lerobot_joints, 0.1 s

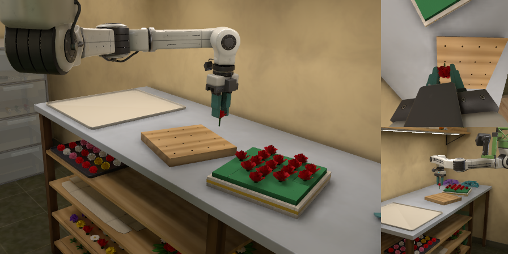R joints -42 84 86 74 -83 -93 62, 895 21 124, 0 0 -100, -100 7 0, 28. Torso joints 332. Base. Camera 9 -755 484, 66 67 -33, 73 -69 4
{"j1.pos": -41.9, "j2.pos": 84.2, "j3.pos": 85.6, "j4.pos": 74.4, "j5.pos": -82.9, "j6.pos": -92.6, "j7.pos": 61.8, "grip.pos": 30, "t1.pos": 332.3, "forward.pos": 0.0, "left.pos": 0.0, "turn_left.pos": 0.0}

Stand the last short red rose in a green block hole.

{"j1.pos": -38.2, "j2.pos": 83.3, "j3.pos": 84.7, "j4.pos": 77.4, "j5.pos": -82.3, "j6.pos": -93.6, "j7.pos": 50.4, "grip.pos": 29, "t1.pos": 332.0, "forward.pos": 0.0, "left.pos": 0.0, "turn_left.pos": 0.0}
